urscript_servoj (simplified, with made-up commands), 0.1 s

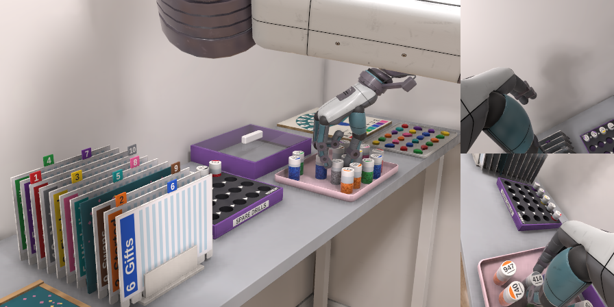R joints 101 70 -89 108 81 -41 -1, 699 -310 858, 1 0 -100, 76 65 1, 12, tips 21 34 153, 23 77 155, 8 54 93. L joints 122 24 -55 85 58 -105 47, 831 66 1325, 0 0 -100, -100 0 0, 119, tips 22 14 152, 30 -130 154, 6 -130 154. Torso joints 429. Camera 145 890 1325, 54 -78 -33, -82 -57 0
right: servoj([1.7710, 1.2149, -1.5459, 1.8847, 1.4102, -0.7169, -0.0236])
right: rq_move(230)
right: set_thumb([0.021, 0.034, 0.153])
right: set_index([0.023, 0.077, 0.155])
right: set_middle([0.008, 0.054, 0.093])
left: servoj([2.1301, 0.4267, -0.9611, 1.4863, 1.0058, -1.8271, 0.8224])
left: rq_move(0)
left: set_thumb([0.022, 0.014, 0.152])
left: set_index([0.030, -0.130, 0.154])
left: set_middle([0.006, -0.130, 0.154])
set_torso([0.429])

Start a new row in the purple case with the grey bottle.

right: servoj([1.7720, 1.2153, -1.5452, 1.8854, 1.4108, -0.7187, -0.0233])
right: rq_move(255)
right: set_thumb([0.023, 0.050, 0.149])
right: set_index([0.026, 0.063, 0.150])
right: set_middle([0.009, 0.053, 0.089])
